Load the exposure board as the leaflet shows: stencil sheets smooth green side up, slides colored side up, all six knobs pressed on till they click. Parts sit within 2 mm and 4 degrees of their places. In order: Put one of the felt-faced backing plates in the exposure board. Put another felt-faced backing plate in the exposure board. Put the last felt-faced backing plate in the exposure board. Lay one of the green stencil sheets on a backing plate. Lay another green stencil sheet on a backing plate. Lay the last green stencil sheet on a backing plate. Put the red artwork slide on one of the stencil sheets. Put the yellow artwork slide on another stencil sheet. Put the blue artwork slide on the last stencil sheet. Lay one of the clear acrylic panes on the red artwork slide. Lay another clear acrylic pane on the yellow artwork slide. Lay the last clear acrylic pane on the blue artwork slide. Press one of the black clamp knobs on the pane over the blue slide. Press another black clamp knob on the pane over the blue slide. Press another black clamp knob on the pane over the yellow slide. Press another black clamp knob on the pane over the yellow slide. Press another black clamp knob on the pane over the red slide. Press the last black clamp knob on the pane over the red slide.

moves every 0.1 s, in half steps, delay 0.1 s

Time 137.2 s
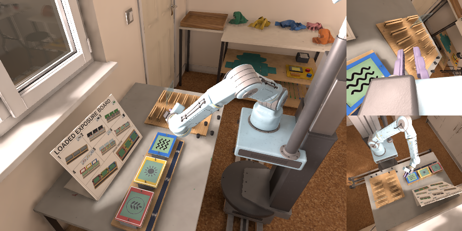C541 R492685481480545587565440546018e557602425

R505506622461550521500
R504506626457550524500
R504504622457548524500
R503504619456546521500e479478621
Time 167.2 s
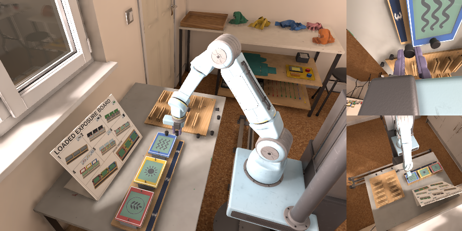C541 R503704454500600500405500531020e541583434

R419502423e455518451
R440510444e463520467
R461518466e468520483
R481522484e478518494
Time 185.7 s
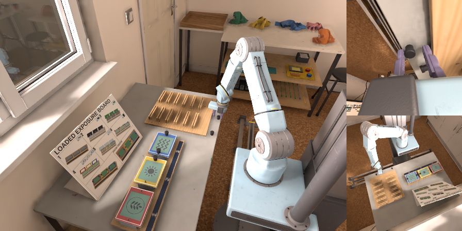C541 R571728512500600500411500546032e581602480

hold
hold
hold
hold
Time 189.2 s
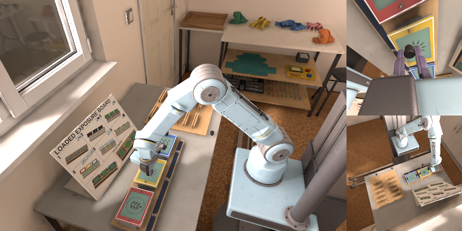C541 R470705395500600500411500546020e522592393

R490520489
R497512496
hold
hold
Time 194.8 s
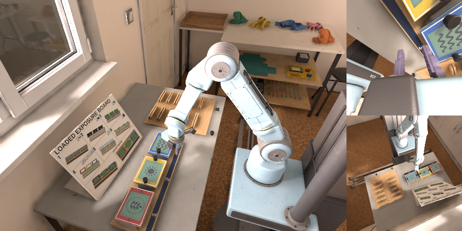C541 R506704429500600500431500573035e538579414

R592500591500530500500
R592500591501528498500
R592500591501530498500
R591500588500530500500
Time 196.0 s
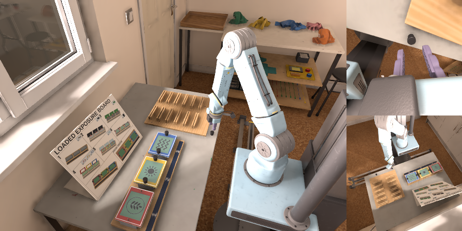C541 R554718476500600500478500598035e561587459

R502516501
hold
hold
hold
hold
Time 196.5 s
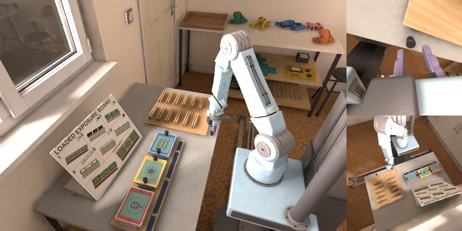C541 R554720476500600500478500598035e560589461

hold
R500504500
R499508502
R498516504
R498522504
R499526502
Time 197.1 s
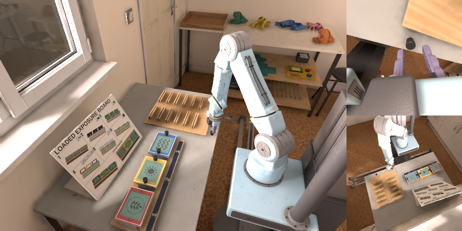C541 R554723476500600500478500598035e559592464

R499524502
R498518504
R499510502
hold
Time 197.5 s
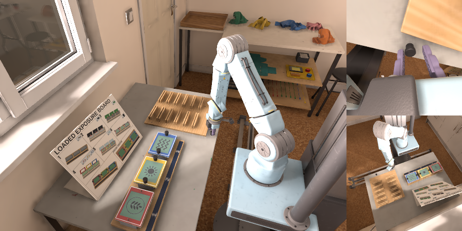C541 R554727477500600500478500598035e558595466

hold
hold
R500500500500500500465
hold
hold
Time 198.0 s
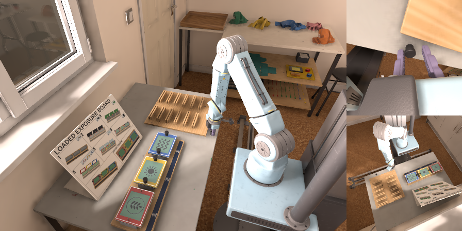C541 R554728477500600500478500598024e558596467

hold
hold
hold
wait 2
R500494500
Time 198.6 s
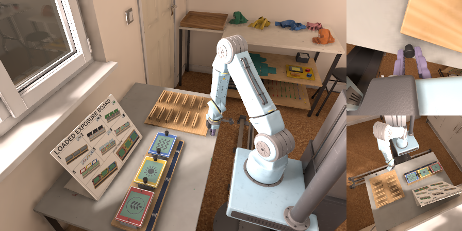C541 R554728477500600500478500598020e558596467

R500484500
R493458492
R483426481
R463402462500494500500
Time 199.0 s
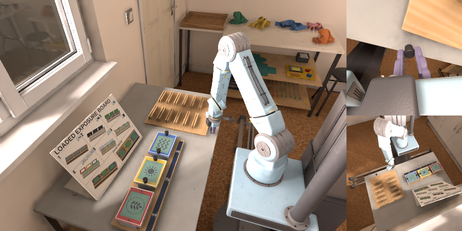C541 R552718475500600500478500598020e559588458

R443398439498488499500e488424372
R426418420498480499500e481442373
R414448407500470500500e473466396
R409476403500464500500e466486419
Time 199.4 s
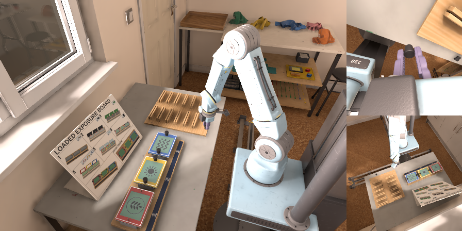C541 R537701459500600501464499593020e555575432

R409492403497462501500e460498436
R407500402497458501500e458504440
R407502402500458500500e457508442
R411500404500460500500
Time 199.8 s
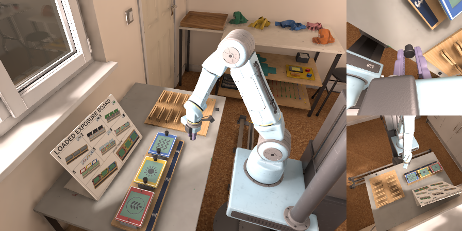C541 R520700441500600500441500580020e549575422

R408500400500460500500
R409500403499462502500
R411500404499464502500
R411500404500472500500
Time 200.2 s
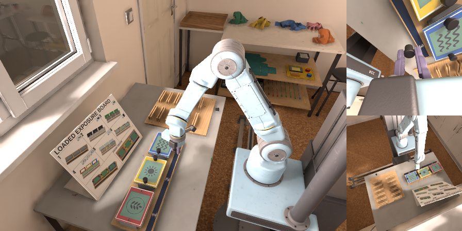C541 R498700417500600500418500557020e538579407

R409500403500480500500
R409500403500488500500
R411500404e460534441
R418504412e461538443
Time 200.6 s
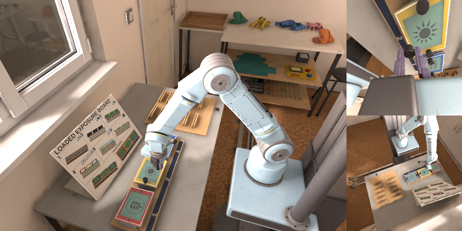C541 R480700399501600500412500548020e531583398

R429510421499500502500e463538453
R445522440e464538465
R465536463e468536478
R483536485e477530489
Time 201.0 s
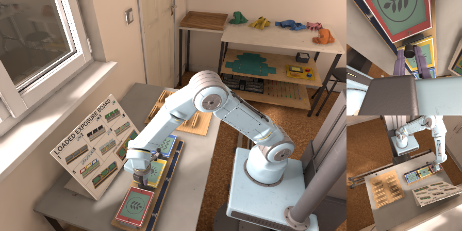C541 R466705383500600500413500548020e521594387

R494526495e487518496
R500512500e494506499
Re497502501
hold
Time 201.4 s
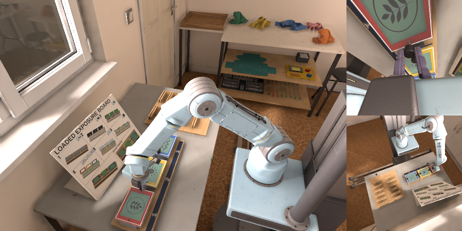C541 R465708382500600500413500549020e519596386

R500502500
hold
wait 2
R498502499
R498508499
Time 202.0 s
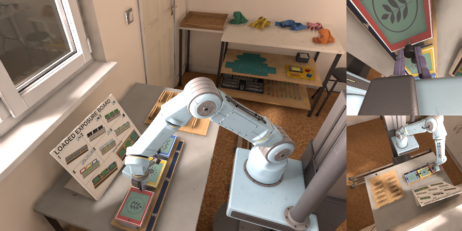C541 R465708382500600500413500548020e519596386

R498516499
R500518500
R500512500
hold
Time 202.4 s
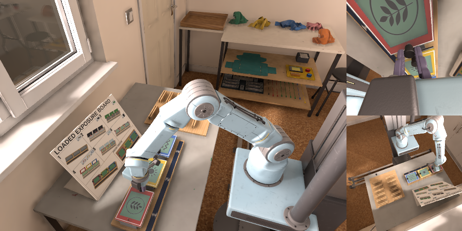C541 R465712382500600500413500548020e517598386

hold
hold
R500506500
R500514500
R500516500
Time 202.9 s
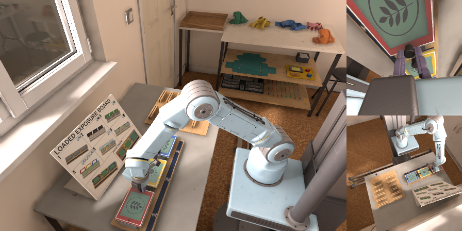C541 R465712382500600500413500549020e517599386

R500522500
hold
hold
R500512500
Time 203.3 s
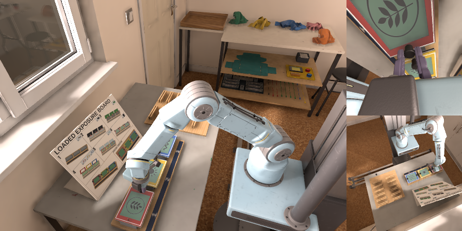C541 R465713382499600500413499549020e517599386

R500504500
R500500500
R500498500
hold
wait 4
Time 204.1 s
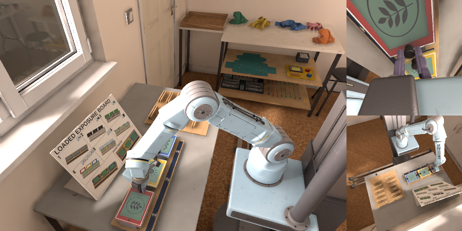C541 R465713382500600500413500549020e517599386

R500498500498500499515
hold
R500498500
hold
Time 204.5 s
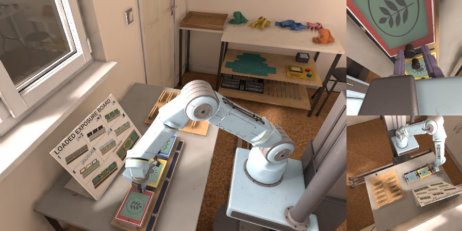C541 R465713382500600499413500549035e517599386

R500496500
R500494500
R502490501
R503482499
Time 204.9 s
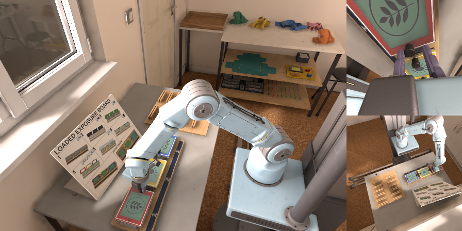C541 R465711382500600499413500549035e518598386

R504474500502498501500
R506466505502492505500
R514468522504486511500
R527478544506480514500
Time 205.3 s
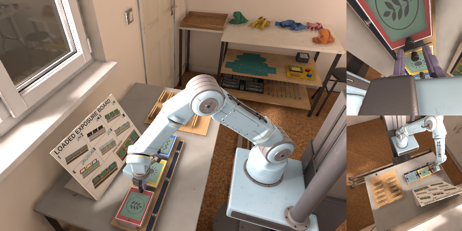C541 R466706383497600500411497545035e521594387

R539490570509474518500
R547496596512470521500
R549498615514468522500
R547500625514468522500
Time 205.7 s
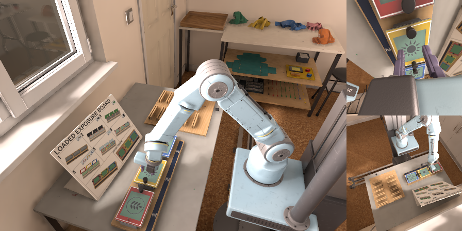C541 R476703403480598507405479522035e530585397

R545500633516468521500
R540498633518468522500
R538498629519470520500
R538498634521470521500e515500574
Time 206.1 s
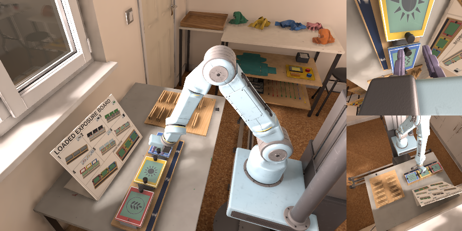C541 R485703432462592512407462495035e535582412

R543498632524470520500e515506576
R547498627524472518500
R554498624526472519500
R557498616526474519500
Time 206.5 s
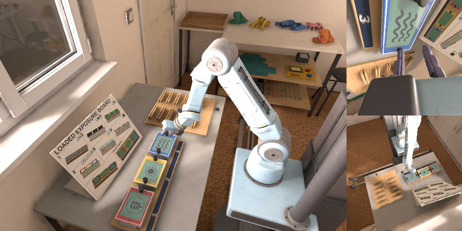C541 R496703460446582518418453468035e538583428

R568498613526474519500
R575496603527476518500
R585496599530476517500
R593496592532478517500
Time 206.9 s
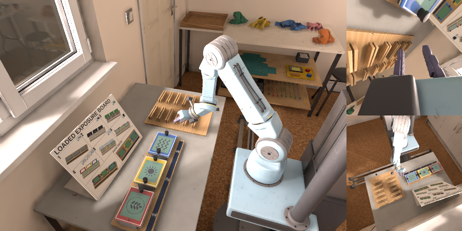C541 R509702480433571522431452447035e541587441

R602496587533478518500
R607496583533480518500
R609498577534480517500
R614498577534482517500
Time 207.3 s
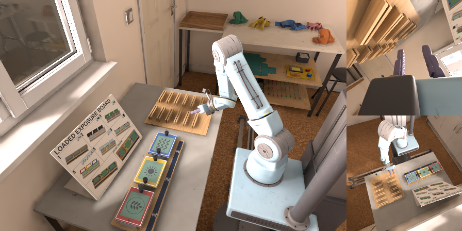C541 R535701500420554526449462423035e556597467

R610496575534484517500
R614498577537486516500
R608510579537486516500
R601528580535488515500
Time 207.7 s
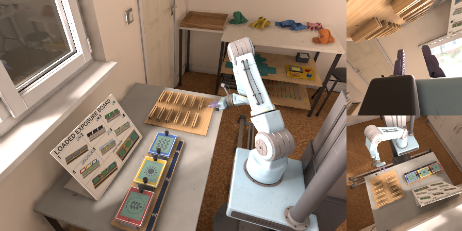C541 R559701517411536529462480410035e577608483

R591552579533490514500
R575574574531494513500
R552586558523496511500
R531582537514498507500
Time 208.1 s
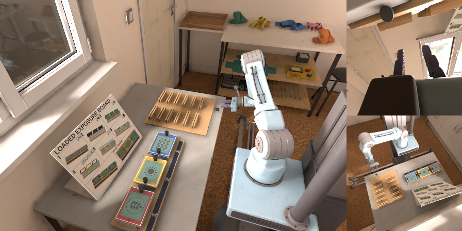C541 R576716532407521530469497405035e596631496

R514560518
R504534506503500499500
R499514502
hold
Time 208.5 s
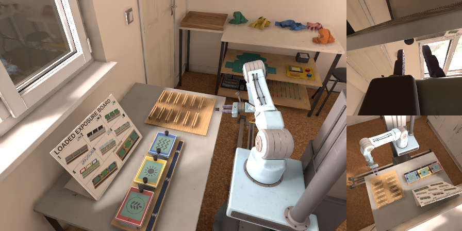C541 R578724535407519530470500405035e599640499

hold
R500500500
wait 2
R497502501
R493506501
R487510505
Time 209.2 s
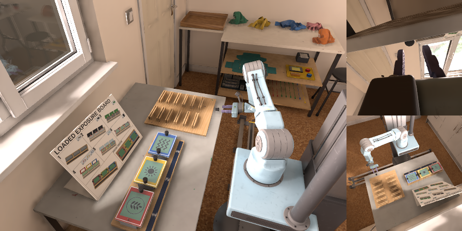C541 R578725535407520530469500405035e599640499

R480512508
R476510508
R475506506
R481504502
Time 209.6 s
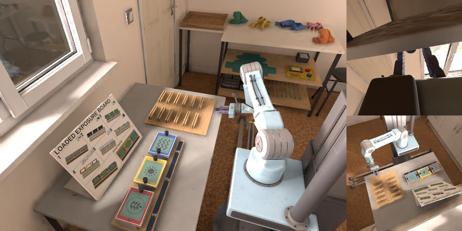C541 R573727537407519530469500405035e596643499

R489502499
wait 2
R500500500
hold
R500500500500500500465
hold
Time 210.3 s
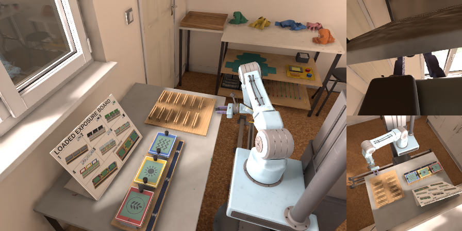C541 R571728537407520530469500405035e595643499

hold
hold
hold
hold
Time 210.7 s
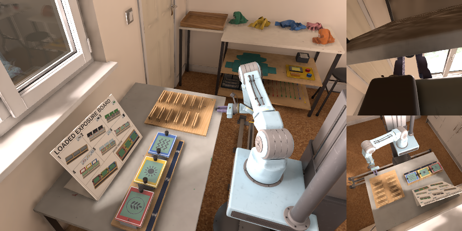C541 R571728537407520530469500405020e595643499

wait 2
R500498500
R498490499
R497474496496502498500
R490442484492502494500
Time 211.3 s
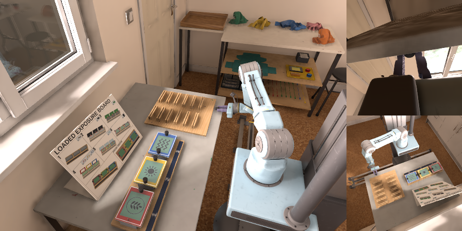C541 R571725536407520530469499405020e594640499

R479414470489502490500
R459400447485502486500
R440406427479504483500
R419430410478504481500
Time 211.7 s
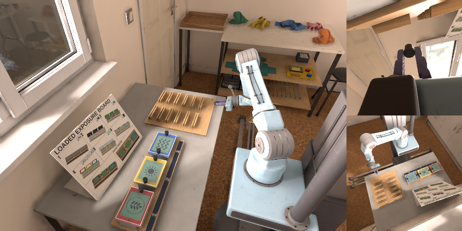C541 R562705525410533529466491406020e581615488

R410464406478506481500
R402490408478506481500
R398500408479506479500
R393504408479508479500
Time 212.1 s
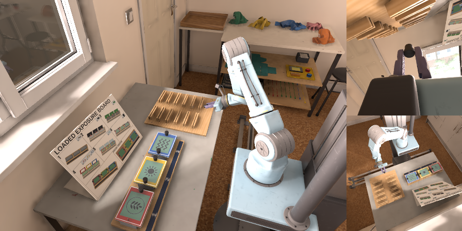C541 R545701508417548527461483410020e565602476

R392504410479510479500
R392504410479510479500
R399504411481510480500
R402502408481510480500
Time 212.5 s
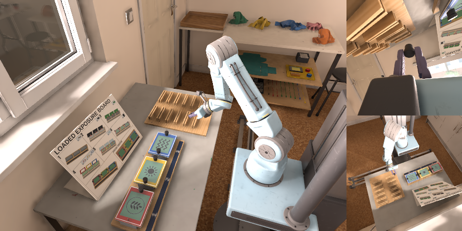C541 R519702486429566523450476417020e542591449

R402502404481510480500
R411502404483512481500
R414504397484512479500
R423504392484512479500
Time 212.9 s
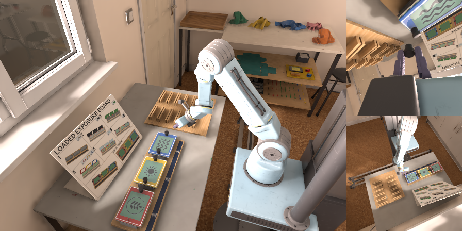C541 R499703465442579519440474425020e534586427

R430502386482514478500
R440502385484514479500
R445502378486514478500
R453502373484514477500
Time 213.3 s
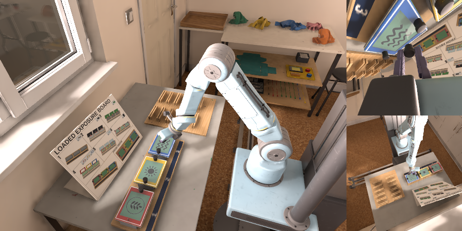C541 R485703439457589514428476435020e533583411

R459502369484514477500
R461502368487516476500
R465502365489516477500
R467502366489514477500
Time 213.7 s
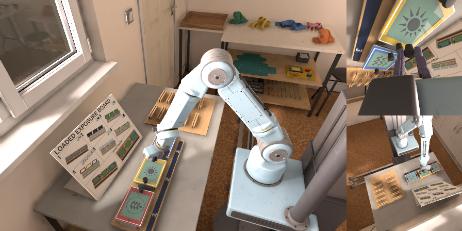C541 R477703414473596510419482445020e532583406

R468502364487516476500e469524458
R465502365489516477500
R461500368491514478500
R456500370492512480500
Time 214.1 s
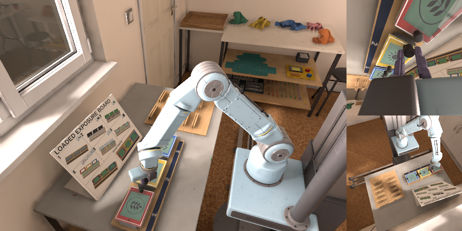C541 R468704381493600503410495457020e523591394

R454502380494510486500
R455502396497506492500
R456506417
R467514444498500499500
